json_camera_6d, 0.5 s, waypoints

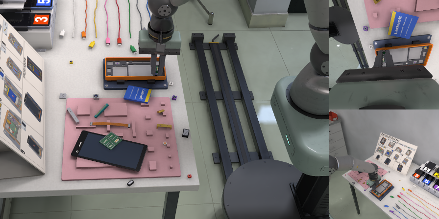R -22 -114 1315, -8 68 72, -99 -1 -11, 9. Camera 918, 8 -69 -72
{"arm": {"position": [-0.022, -0.114, 1.315], "rotation": [0.072, 0.729, -0.681, -0.994, -0.005, -0.111], "gripper": 0.009}}

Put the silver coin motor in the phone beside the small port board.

{"arm": {"position": [-0.015, -0.115, 1.323], "rotation": [0.098, 0.726, -0.681, -0.992, 0.018, -0.123], "gripper": 0.007}}
